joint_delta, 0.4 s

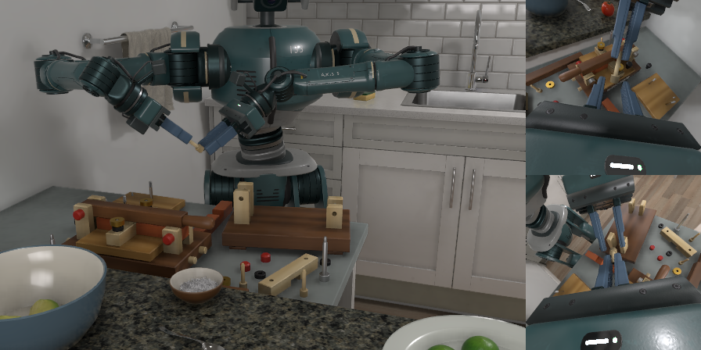R joints 93 68 -87 101 -39 84 -78, 391 -217 244, -26 72 -65, 94 34 0, 6. L joints 94 15 -95 117 51 -41 -128, 374 -168 217, 28 -78 -56, -94 -34 0, 29. Torso joints 406. Base. Camera 1574 -176 543, -95 10 -31, 11 99 -1

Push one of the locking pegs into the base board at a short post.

R500500500500500500500494 L492485496481492504500500 B500500500
